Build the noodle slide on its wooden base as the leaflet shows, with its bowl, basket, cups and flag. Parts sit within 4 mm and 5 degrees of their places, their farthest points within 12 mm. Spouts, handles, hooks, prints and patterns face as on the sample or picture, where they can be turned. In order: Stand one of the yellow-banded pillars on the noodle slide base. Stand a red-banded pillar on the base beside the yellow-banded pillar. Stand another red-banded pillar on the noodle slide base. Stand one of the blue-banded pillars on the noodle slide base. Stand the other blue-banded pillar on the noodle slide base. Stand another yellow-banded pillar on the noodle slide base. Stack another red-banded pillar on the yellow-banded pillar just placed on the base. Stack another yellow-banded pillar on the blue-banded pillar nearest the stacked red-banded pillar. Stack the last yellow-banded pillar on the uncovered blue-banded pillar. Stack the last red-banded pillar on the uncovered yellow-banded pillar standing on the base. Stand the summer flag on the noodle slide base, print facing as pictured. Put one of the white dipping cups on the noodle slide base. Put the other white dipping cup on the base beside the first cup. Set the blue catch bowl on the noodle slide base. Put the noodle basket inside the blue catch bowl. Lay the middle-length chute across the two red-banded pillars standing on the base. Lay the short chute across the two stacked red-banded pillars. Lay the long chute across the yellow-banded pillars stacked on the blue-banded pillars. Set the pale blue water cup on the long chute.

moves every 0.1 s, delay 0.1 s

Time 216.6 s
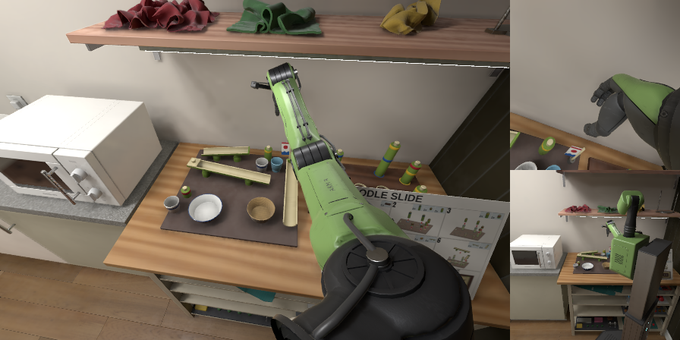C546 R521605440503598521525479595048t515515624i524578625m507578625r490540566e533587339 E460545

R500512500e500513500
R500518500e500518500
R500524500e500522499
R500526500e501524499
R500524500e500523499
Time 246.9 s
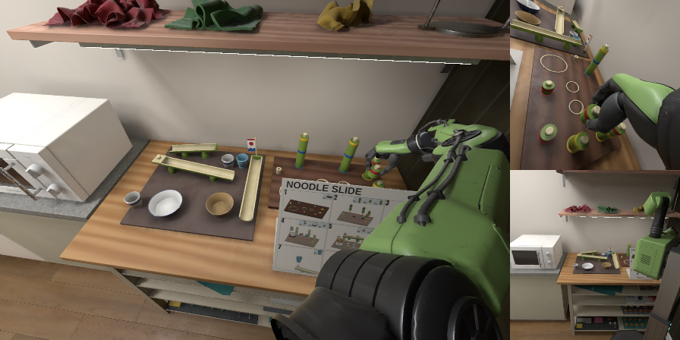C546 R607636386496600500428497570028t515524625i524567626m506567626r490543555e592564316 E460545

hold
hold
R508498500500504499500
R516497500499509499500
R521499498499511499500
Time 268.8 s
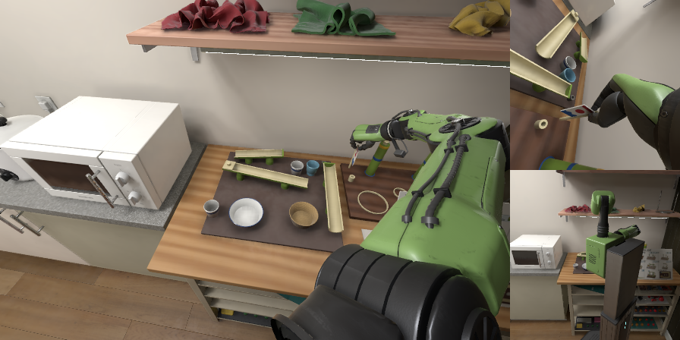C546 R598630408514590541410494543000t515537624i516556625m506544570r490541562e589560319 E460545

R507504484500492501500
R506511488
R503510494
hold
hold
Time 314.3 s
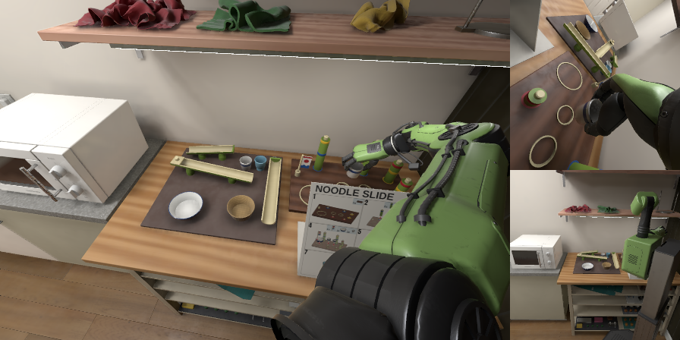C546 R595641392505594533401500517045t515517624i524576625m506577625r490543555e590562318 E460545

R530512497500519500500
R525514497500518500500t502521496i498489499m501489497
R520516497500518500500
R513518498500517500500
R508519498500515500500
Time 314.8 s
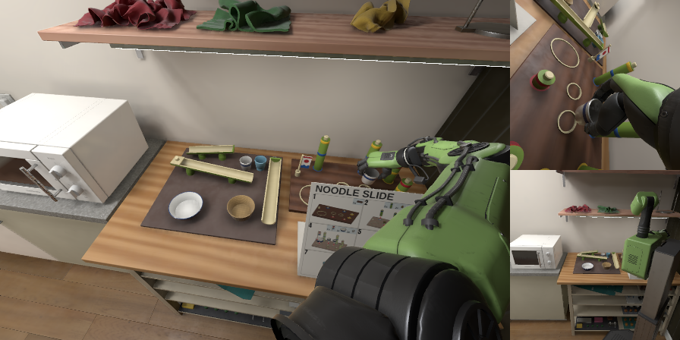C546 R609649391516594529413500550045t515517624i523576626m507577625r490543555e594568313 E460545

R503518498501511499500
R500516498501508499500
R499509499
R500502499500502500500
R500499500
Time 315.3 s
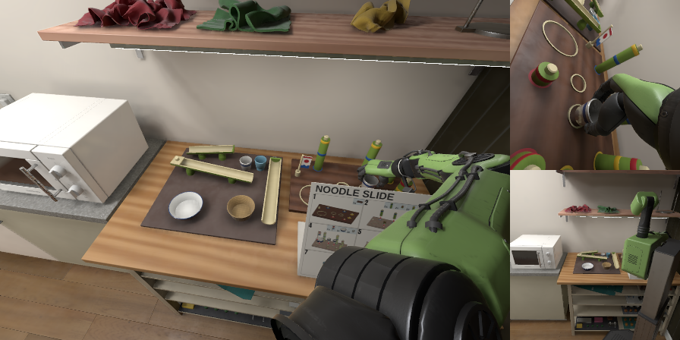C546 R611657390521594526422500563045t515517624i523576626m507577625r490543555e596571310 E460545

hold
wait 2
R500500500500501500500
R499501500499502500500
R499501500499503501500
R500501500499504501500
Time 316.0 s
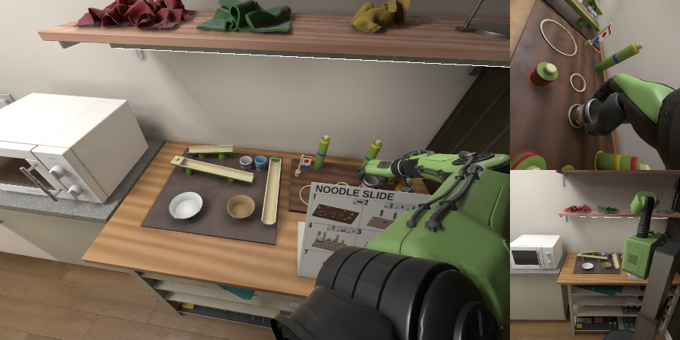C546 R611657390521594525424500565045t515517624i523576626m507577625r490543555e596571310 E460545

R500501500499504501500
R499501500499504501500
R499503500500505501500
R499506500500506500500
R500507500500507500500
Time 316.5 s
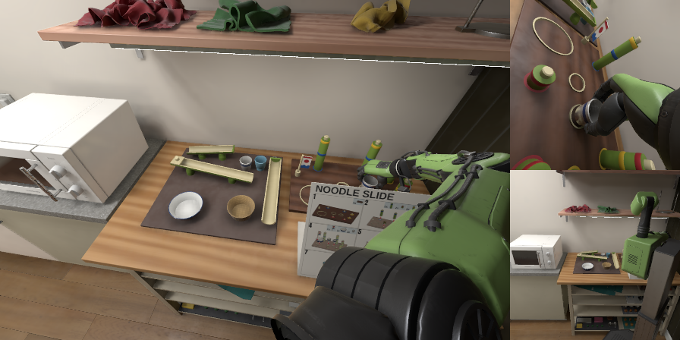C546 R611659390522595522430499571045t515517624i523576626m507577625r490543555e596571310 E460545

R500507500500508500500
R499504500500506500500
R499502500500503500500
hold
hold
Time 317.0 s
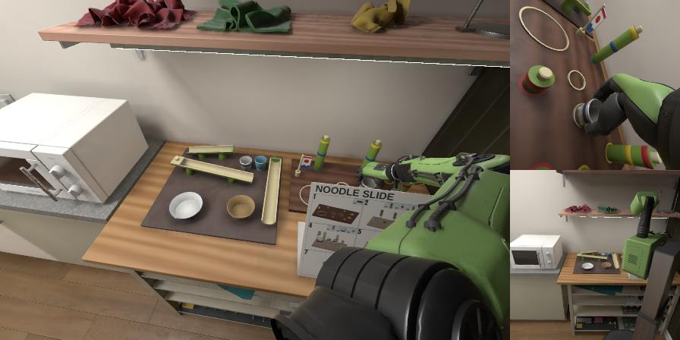C545 R611661390524595520438499578045t515517624i523576626m507577625r490543555e597571309 E460545

Rt502516497i499492498m499492498
Rt501505500i500497500m500497500
Rt500499500i500501500m500501500
R500500500500499499500t500498500i500502500m501502500
R500498500500497500500t500497500i500504500m500504500
R500496500500495500500t500496500i500505500m500504500
R501494499500493500500t500491500i500510500m500509500r500498505
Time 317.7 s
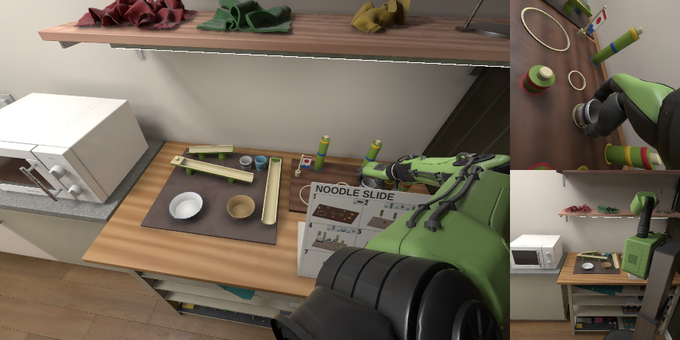C546 R611661390523595520435500576052t515513625i523579626m507580625r490543555e596571309 E460545

R500491499500491500500t500493500i500508500m500507500r500499506
R500487499500489500500i500505500r500500507
R500484500500487500500r500499506
R501483499500488500500
R500485499500490500500m499500500r500499503
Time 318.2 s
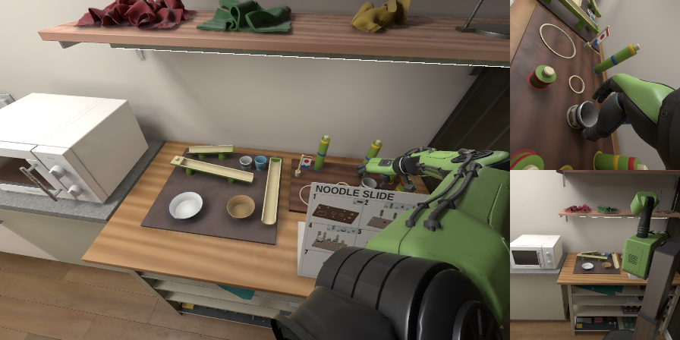C546 R611653390518595525420500560067t515506625i523588626m507587625r490541564e595569311 E460545

R500491499500494500500
Rr500500501
hold
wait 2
R501491500500495499500
R501480501500490499500
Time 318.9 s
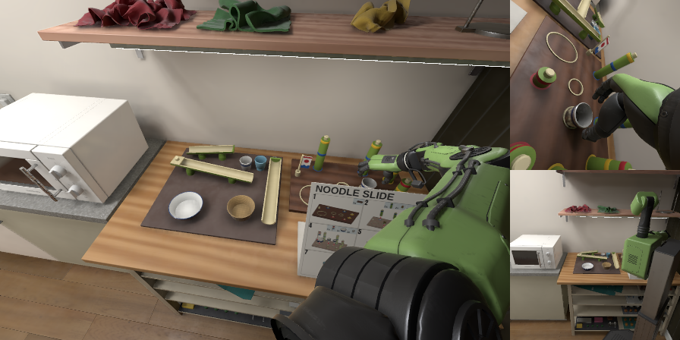C546 R611651390517595526417500555068t515505625i523588626m506587625r490540566e595568312 E460545

R494469506500486499500
R483463511499484500500
R471464514499484501500
R462469516499485501500
R456478518499488501500
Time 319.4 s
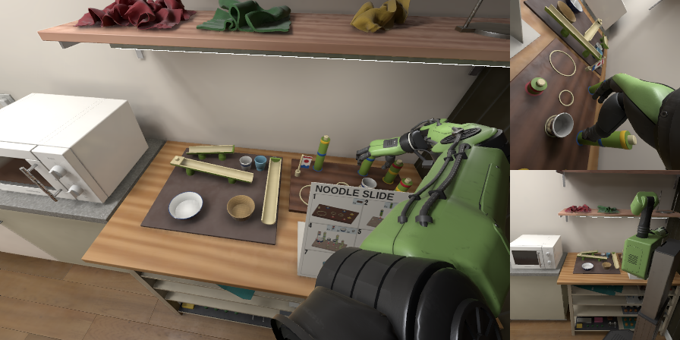C546 R602634395509595529405500530068t515505625i523588626m506587625r490540566e589560320 E460545

R452486518499491500500
R451493518500495500500
R450498518501499500500
R450502518503502500500
R451503518506505500500
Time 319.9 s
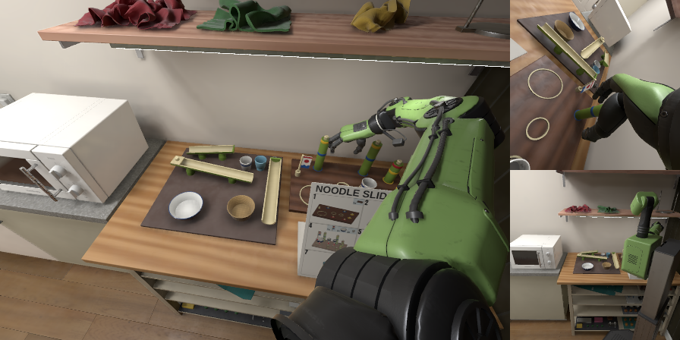C546 R575629405506595530402500520068t515505625i523588626m506587625r490540566e582552326 E460545

R454503516507507501500
R458503513508508502500
R462502511509508502500
R466500508510509502500
R469498504510510503500
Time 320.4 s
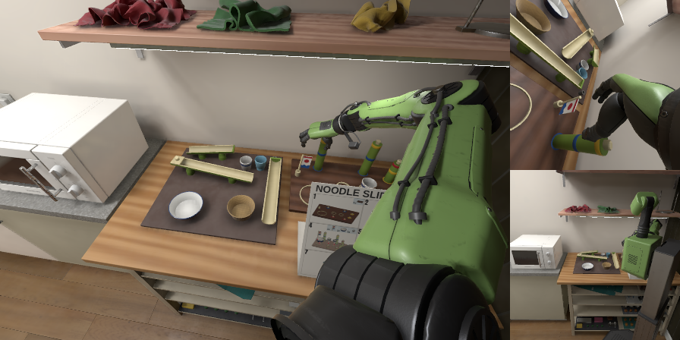C546 R552630413510590542406495533068t515505625i523588626m506587625r490540566e580548327 E460545

R472497500510510504500
R475495497510511504500
R477494495510511505500
R479494492510512506500
R480493490509512506500
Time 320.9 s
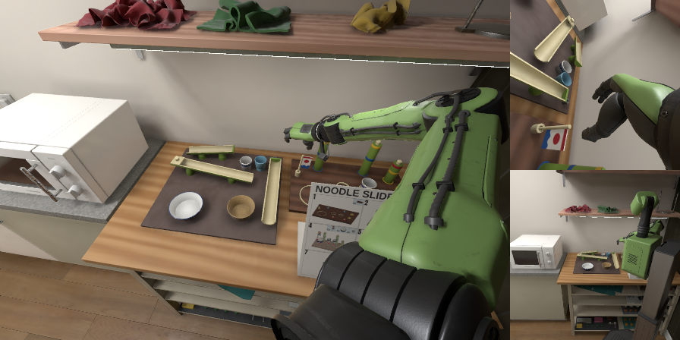C546 R539628413513583554414482548068t515505625i523588626m506587625r490540566e585551324 E460545

R481491487508513507500
R482491485507513508500
R482490483506514508500
R482489482505514508500
R481490481504514508500
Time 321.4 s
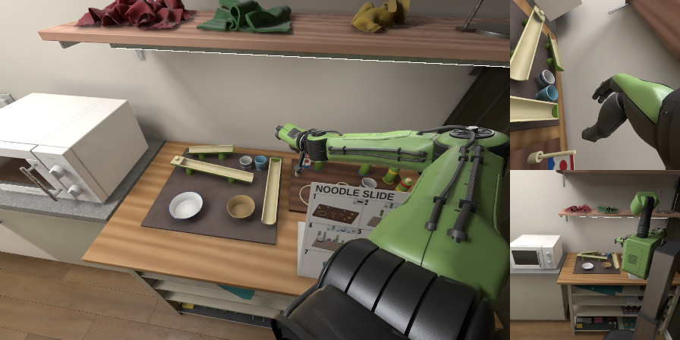C546 R528623405516577561432464564068t515505625i523588626m506587625r490540566e591566317 E460545

R480491480502514508500
R477492480500514508500
R474494480497513507500
R469497481493511505500
R466501483490508503500
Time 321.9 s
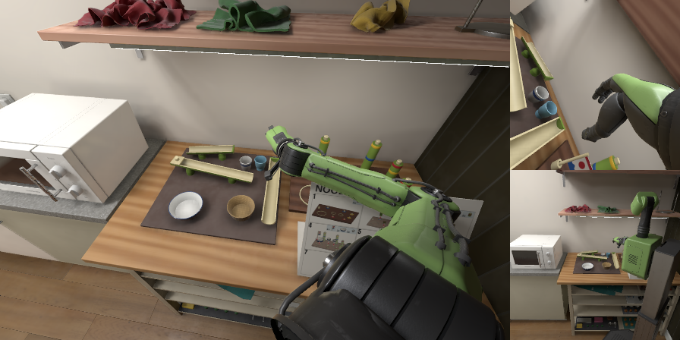C546 R517618394520579558457454578068t515505625i523588626m506587625r490540566e582598311 E460545

R462506487487503500500
R460511493486499497500
R459516502485495495500
R460520510485493494500
R465522519486493494500
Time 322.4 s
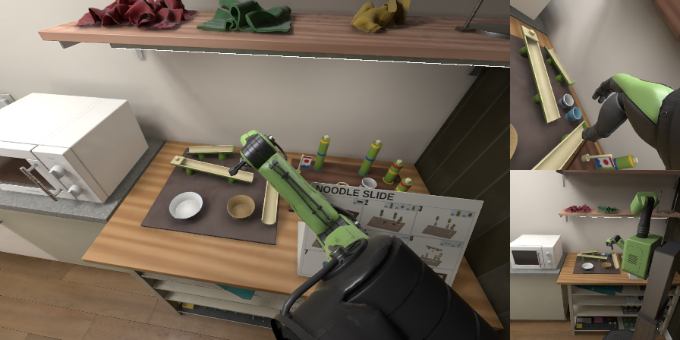C545 R494624388524591534458479588068t515505625i523588626m506587625r490540566e539622312 E460545

R473522527488494494500
R482521532491497496500
R491521535494499497500
R498520537497500498500
R503520538499501500500
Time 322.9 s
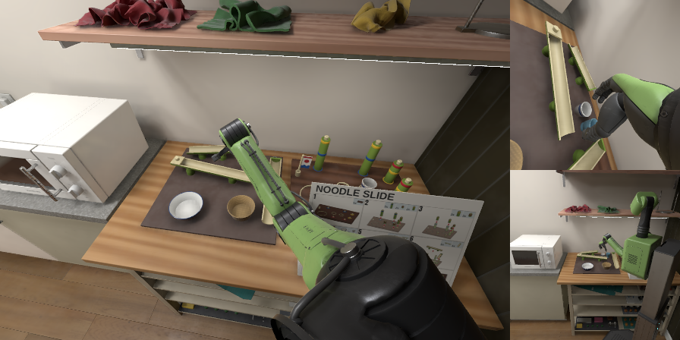C546 R483636403531593518451500587068t515505625i523588626m506587625r490540566e521615320 E460545

R507521537500502501500
R510521535501502501500
R511521528501502501500
R510521521
R507519513
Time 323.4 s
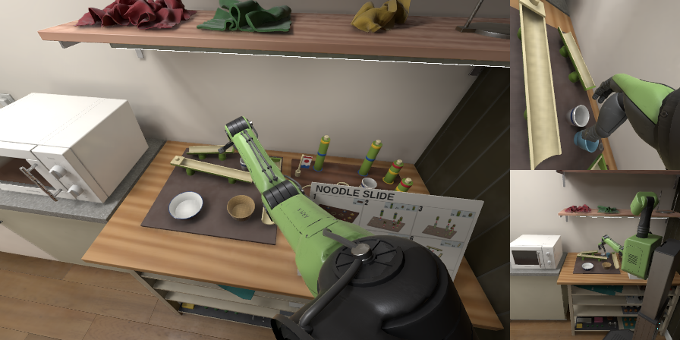C546 R486647421531594515453501588068t515505625i523588626m506587625r490540566e515605328 E460545

R504517507501500500500
R502510503
hold
R500500500500500500500
hold
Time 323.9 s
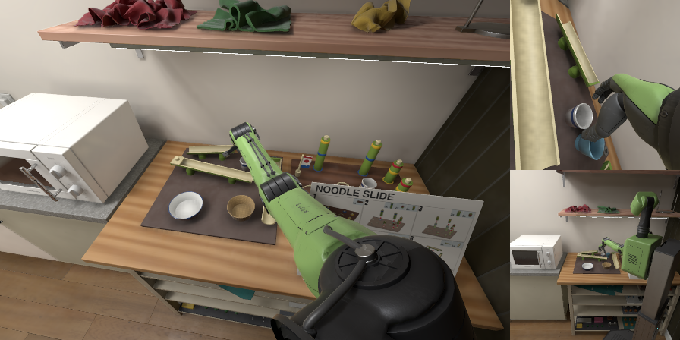C546 R487653424530594516453500588068t515505625i523588626m506587625r490540566e515604328 E460545

R500500500
hold
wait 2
R500500501
hold
hold
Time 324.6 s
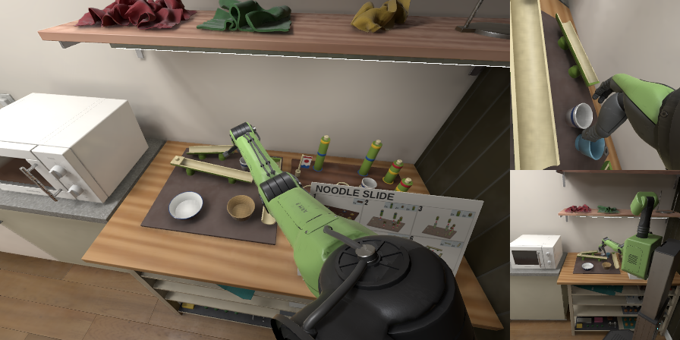C546 R487653424530594516453500588068t515505625i523588626m506587625r490540566e514603329 E460545

hold
R501508499
R502516499500499500500
R501518499
R500515499500499500500
R499512499
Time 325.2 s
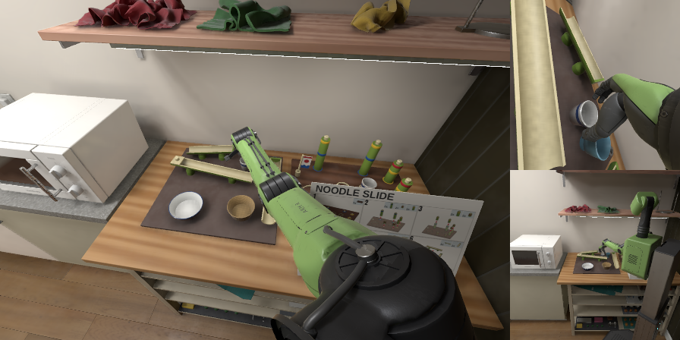C546 R487660424530594516452500588068t515505625i523588626m506587625r490540566e514603329 E460545

R499508500501499500500
R500504500
R500502500500500500500
R500500500
hold
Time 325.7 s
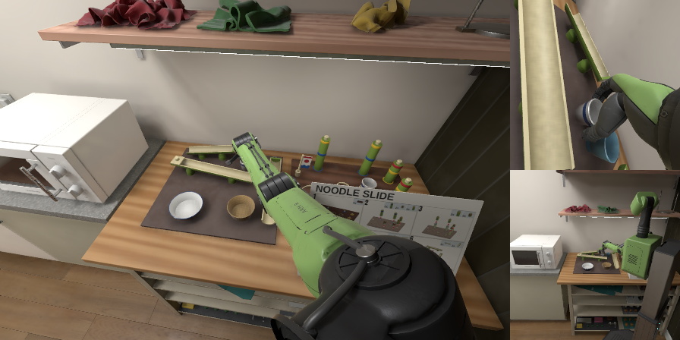C546 R487663424530594517451500587068t515505625i523588626m506587625r490540566e513603329 E460545

Rt500504500i500497500m500496500
Rt500511500i500489500m500488500
Rt500511500m500488500
Rt500511500i500489500m500489500
Rt500498500i500495500m500501500
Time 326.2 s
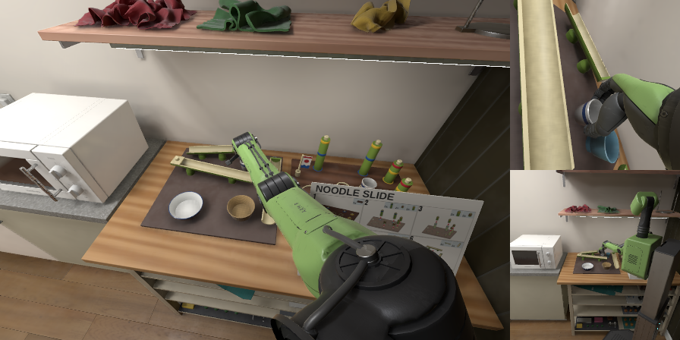C546 R487663424530594517451500587049t515514625i523578626m506578626r490540566e513603329 E460545

Rt500502499i500499499m500498499
Rt501510498i500496499m500495498r500500498
Rt502520497i499493499m500491498r500500497
Rt501520497i499491499m500490498
Rt501520497i499489499m500489498r500500497
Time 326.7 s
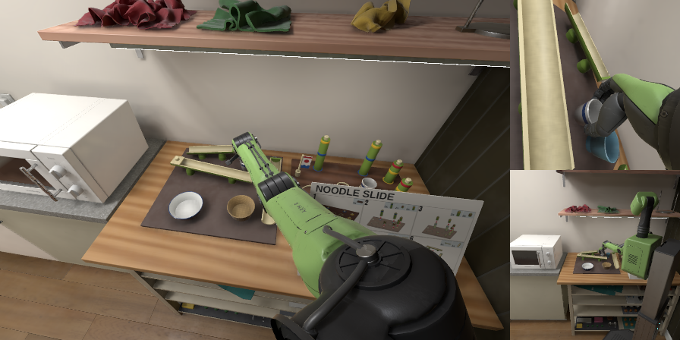C546 R487663424530594517451500587046t515516624i524576625m506576625r490540563e513603329 E460545

Ri499488498m500488497r500500497
Rt501520496i499489498
Rm500489497r500500497
hold
R500498500
R500493500r500501498
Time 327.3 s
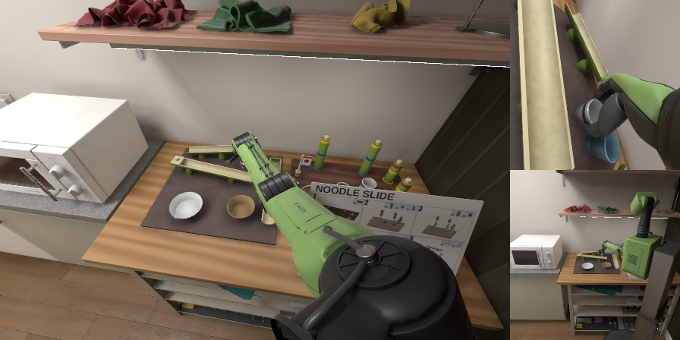C546 R487663424530594517451500587045t515515624i524575625m506575625r490540559e513603329 E460545

R500488499500501500500
R500482498
R499478495500502500500t502521496r500501498
R495472489
R491466483499500499500
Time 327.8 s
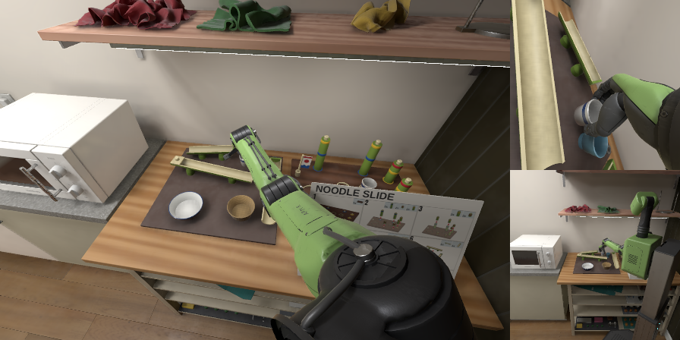C546 R487654422530594516453500588045t515515624i524575625m506575625r490542556e515605327 E460545

R486462476499498499500
R483460470499498499500
R485459467499497499500
R489459465
R495460464500499500500
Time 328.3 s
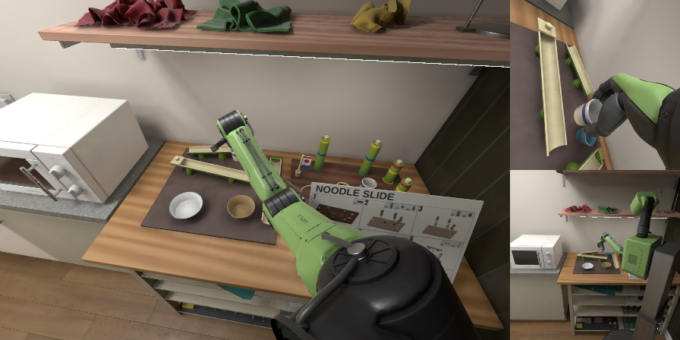C546 R480630405531594517449501586045t515515624i524575625m506575625r490542556e517612322 E460545

R502464465503500501500
R512470470508502503500
R520477475511504505500
R524484483514505507500
R525490491516504507500
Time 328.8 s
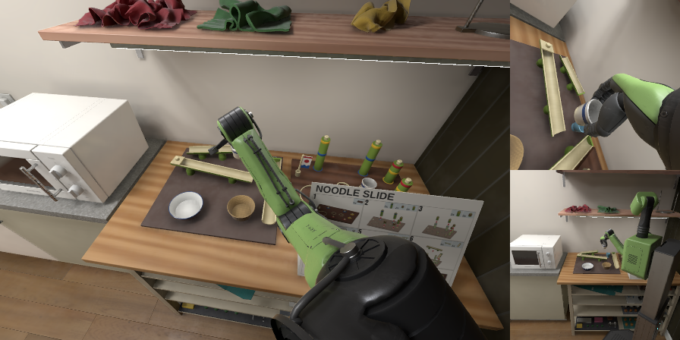C546 R487615391524592532454482587045t515515624i524575625m506575625r490542556e531619317 E460545

R525494496517501506500
R526496499517499506500
R527499502517496505500
R527501505515493502500
R524504507512490499500
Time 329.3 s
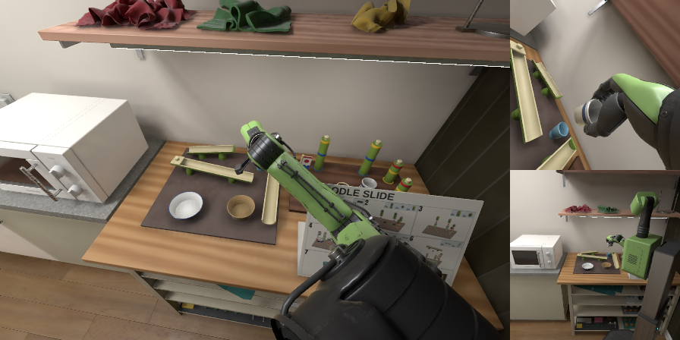C546 R501613392514579559453452574045t515515624i524575625m506575625r490542556e565614311 E460545

R522507509509487497500
R521510510505486495500
R520511510502485494500
R519514508499484493500
R517516506496484491500
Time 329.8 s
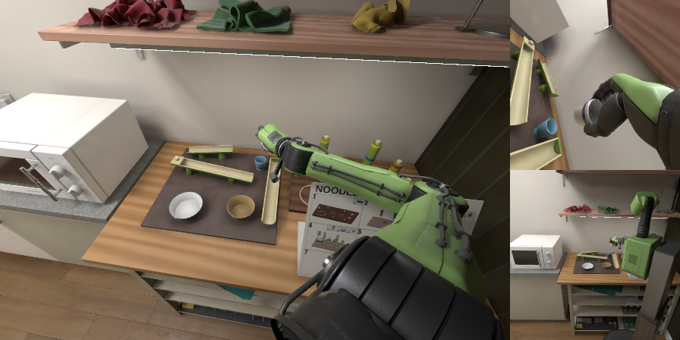C546 R512619398503573568431452554045t515515624i524575625m506575625r490542556e589584312 E460545

R516517504494484491500
R514517503493484492500
R514517501492485492500
R515517499491486492500
R515517498490486492500
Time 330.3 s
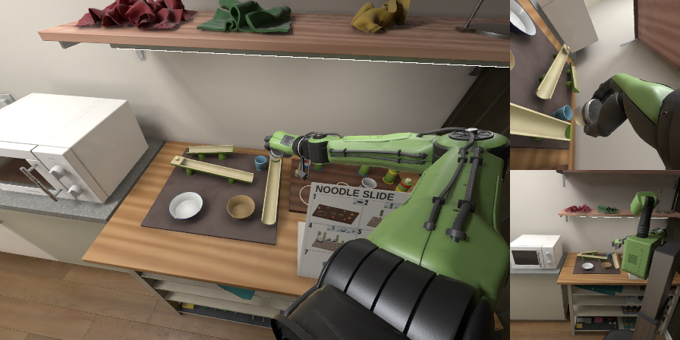C546 R520629399497582558411471536045t515515624i524575625m506575625r490542556e590561319 E460545

R516517496490486492500
R518516495490486492500
R522516493490486492500
R527516491490486493500
R532515490490486494500
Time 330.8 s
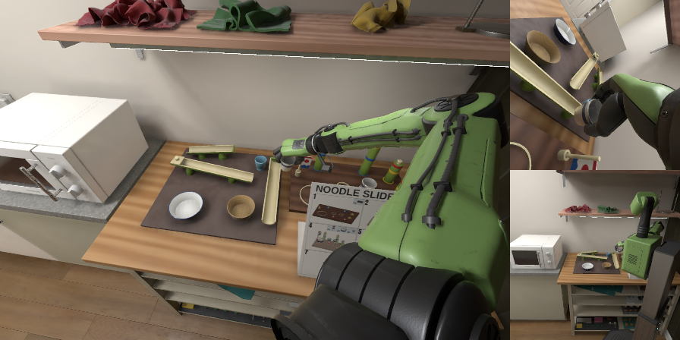C546 R532639395496591540401490514045t515515624i524575625m506575625r490542556e584551325 E460545

R539513489492486496500
R545511488494487497500
R550508490496490499500
R553504492499493500500
R554500496502497500500
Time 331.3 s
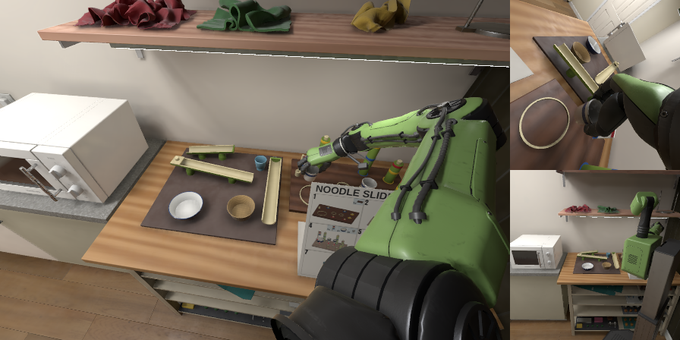C546 R557644390492595531400494493045t515515624i524575625m506575625r490542556e586556323 E460545

R553496500503501500500
R549494505503507500500
R543494508503511500500
R531494509502511499500
R520495508501510499500
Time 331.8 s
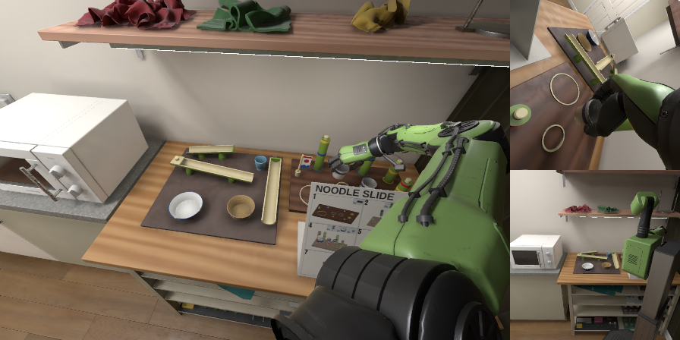C546 R582641393496593536400494505045t515515624i524575625m506575625r490542556e590561318 E460545

R509497505
R502499502500502500500
hold
hold
hold
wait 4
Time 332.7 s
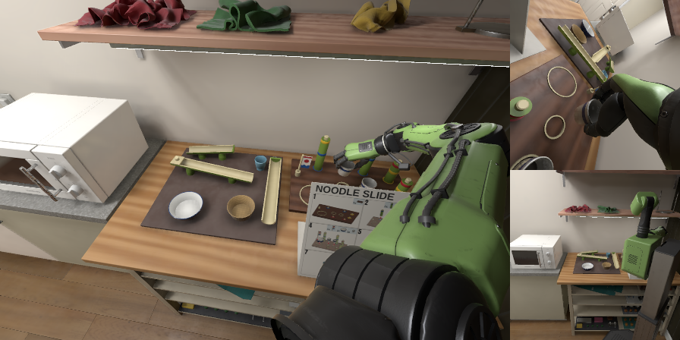C546 R584640395498593537401494510045t515515624i524575625m506575625r490542556e590562318 E460545

R500502500
R500509500e500509500
R500517500e500517500
R500522500e500522499
R500522500e500523500
R500518500e500519500
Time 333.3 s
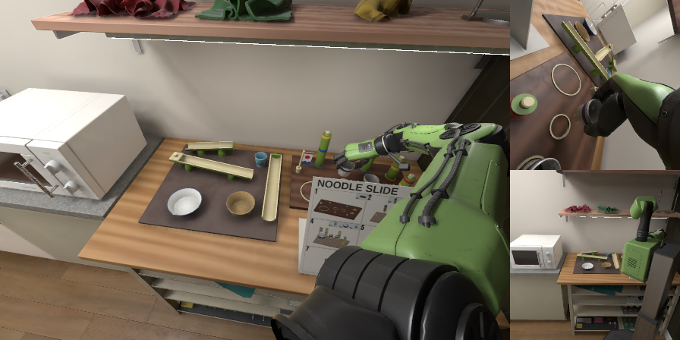C546 R584641394498593536401494510045t515515624i524575625m506575625r490542556e590563318 E460545

R499511500e500512500
hold
hold
hold
hold
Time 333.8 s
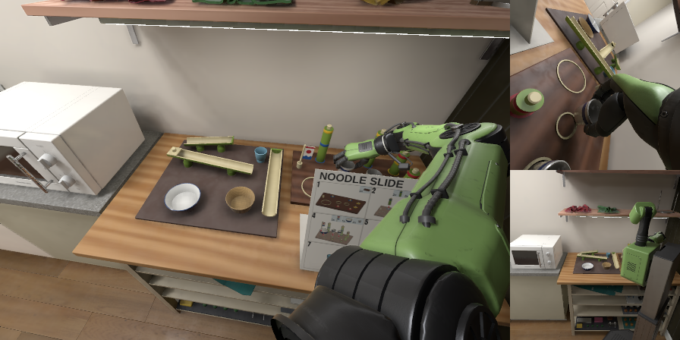C546 R584640395498593537401494510045t515515624i524575625m506575625r490542556e590562318 E460545

R509500498498502498500
R516501497496505497500
R511507497497506497500
R504512498498506497500
R500509499499504498500
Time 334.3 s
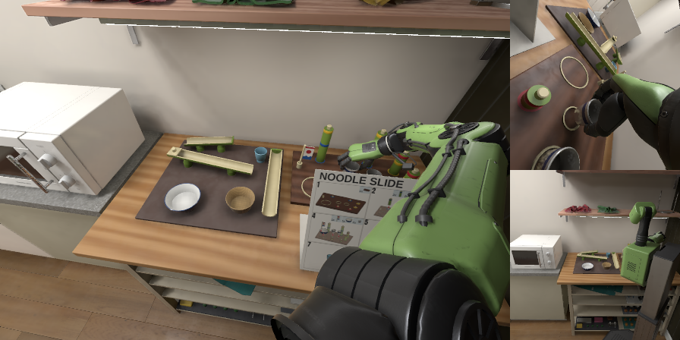C546 R589643393504594533401498517045t515515624i524575625m506575625r490542556e590562318 E460545

hold
R500500499
hold
hold
hold
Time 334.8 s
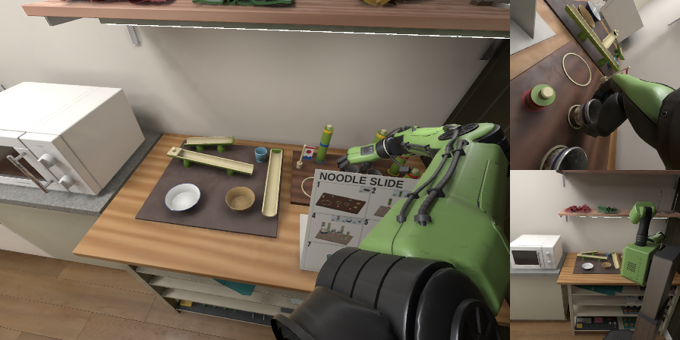C546 R589644393506595532402500519045t515515624i524575625m506575625r490542556e590562318 E460545

R499502500500501500500t501521496r499501500
R499504500500502500500
R500505500500503500500
R500506500500504500500
R499507500500505500500
R499507500500505500500
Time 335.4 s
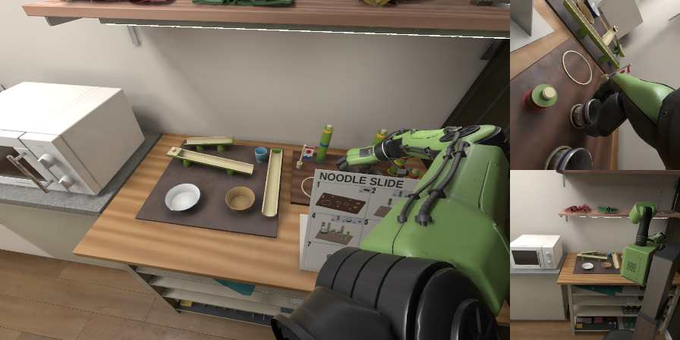C546 R589647393507595532403500524045t515515624i524575625m506575625r489543556e591563317 E460545

R499504500
R500502500501502500500
hold
hold
Rt501516498i499492499m500492498
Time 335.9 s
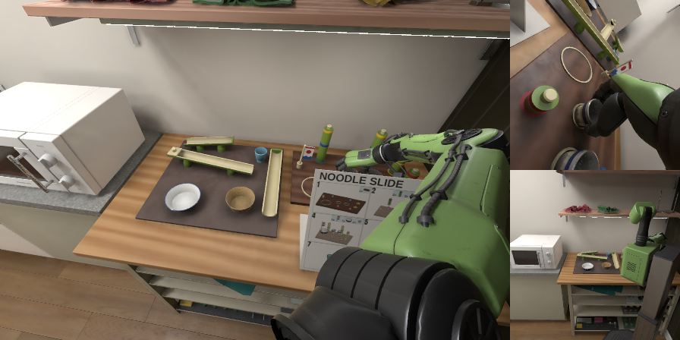C545 R589649393509594532404499529045t515515624i524575625m506575625r489543556e592563317 E460545

R500500500500499500500t500505500i500497500m500497500
Rt500499500i500501500m500501500
R500499500t500498500i500502500m500502500
R500496500500498500500t500497500i500504500m500503500
R500492500500495500500t500496500i500504500m500504500
R500488500500492499500t500492500i500510500m500510500r500498504
